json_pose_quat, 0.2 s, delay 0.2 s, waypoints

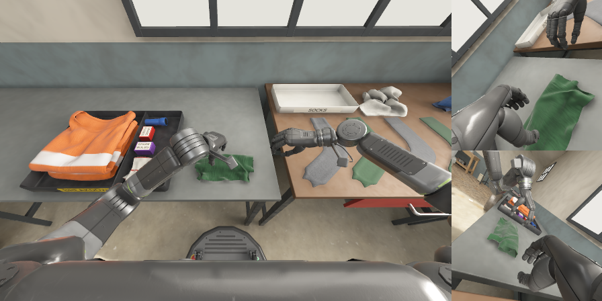R 421 -207 77, 9 38 -92, 22 90 39, 24, tips 15 27 125, 21 66 125, 4 67 125, -13 66 122, -27 69 109. L 401 31 88, 7 4 -100, -90 43 -5, 58, tips 15 -10 125, 21 -83 125, 4 -83 125, -13 -84 122, -28 -86 109. Base. Head 0 52. Camera 90 -1 561, 58 0 -82, 0 -100 0
{"right": {"position": [0.421, -0.207, 0.077], "rotation": [0.022, 0.118, 0.973, 0.196], "gripper": 0.024, "thumb": [0.015, 0.027, 0.125], "index": [0.021, 0.066, 0.125], "middle": [0.004, 0.067, 0.125], "ring": [-0.013, 0.066, 0.122], "little": [-0.027, 0.069, 0.109]}, "left": {"position": [0.401, 0.031, 0.088], "rotation": [0.040, -0.533, 0.845, -0.004], "gripper": 0.058, "thumb": [0.015, -0.010, 0.125], "index": [0.021, -0.083, 0.125], "middle": [0.004, -0.083, 0.125], "ring": [-0.013, -0.084, 0.122], "little": [-0.028, -0.086, 0.109]}, "base": [0.000, 0.000, 0.000], "head": [0.002, 0.908]}

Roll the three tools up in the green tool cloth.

{"right": {"position": [0.433, -0.211, 0.073], "rotation": [0.033, 0.139, 0.959, 0.243], "thumb": [0.015, 0.026, 0.125], "index": [0.021, 0.067, 0.126], "middle": [0.004, 0.066, 0.125], "ring": [-0.013, 0.067, 0.122]}, "left": {"position": [0.411, 0.001, 0.083], "rotation": [0.028, -0.646, 0.763, -0.020], "gripper": 0.057, "thumb": [0.015, -0.011, 0.125], "ring": [-0.013, -0.084, 0.121]}}
